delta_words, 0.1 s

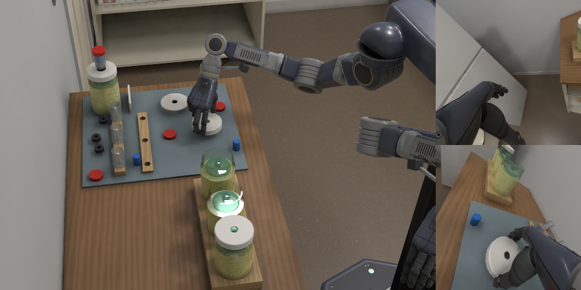R -37 1252 1480, 0 100 0, -37 0 -93, 84, tips 15 -2 125, 24 97 126, 5 97 125, -10 40 61, -21 39 55. L 420 1074 813, 0 100 0, 61 0 79, 96, tips 15 12 123, 21 -106 124, 4 -106 125, -13 -107 122, -28 -104 102. Base. Camera 2158, 0 67 74, 100 0 0

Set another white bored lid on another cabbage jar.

R right 2 up 38 near 20 ccw 3 close 15t502539498i499481502m500480499r500500498l500500499 L right 0 B500500500
